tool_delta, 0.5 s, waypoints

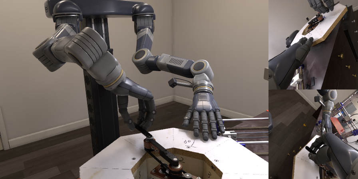R -9 227 518, 2 100 -4, 85 0 53, 9, tips 16 35 124, 21 59 125, 4 59 124, -13 57 122, -28 58 109. L 180 310 587, -6 97 -25, 23 26 94, 33, tips 55 -104 74, 27 -146 92, 5 -156 99, -18 -146 96, -40 -124 85. Camera 355, -1 25 97, 100 6 0

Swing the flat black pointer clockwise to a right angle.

R499503501500500505491t501514496i499491497m500498499r500497499l500499500 L501503505496501500484t500500500i500503504m500509510r500504504l500499499
